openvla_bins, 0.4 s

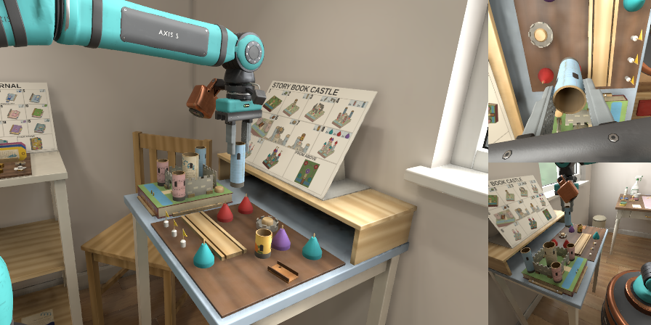R -15 -36 802, -3 96 29, -73 17 -66, 35. Camera 415, 4 -96 -29

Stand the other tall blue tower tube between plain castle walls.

107 87 185 128 128 128 75
